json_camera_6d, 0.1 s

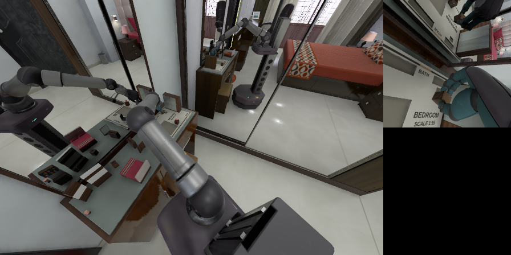R -237 -134 1009, 41 42 81, -67 -46 58, 15, tips 15 31 124, 24 62 125, 7 61 126, -10 42 56, -22 42 51. Base. Head -38 48. Camera 775, 0 -66 -75
{"arm": {"position": [-0.237, -0.134, 1.009], "rotation": [-0.619, 0.780, -0.089, -0.668, -0.465, 0.581], "gripper": 0.015, "thumb": [0.015, 0.031, 0.124], "index": [0.024, 0.062, 0.125], "middle": [0.007, 0.061, 0.126], "ring": [-0.010, 0.042, 0.056], "little": [-0.022, 0.042, 0.051]}, "base": [0.000, 0.000, 0.000], "head": [-0.657, 0.843]}

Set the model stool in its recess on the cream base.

{"arm": {"position": [-0.233, -0.153, 1.040], "rotation": [-0.469, 0.870, -0.154, -0.805, -0.349, 0.480], "gripper": 0.001, "thumb": [0.017, 0.045, 0.120], "index": [0.023, 0.056, 0.124], "middle": [0.006, 0.054, 0.123], "ring": [-0.011, 0.041, 0.057], "little": [-0.022, 0.042, 0.050]}, "base": [0.000, 0.000, 0.000], "head": [-0.655, 0.843]}
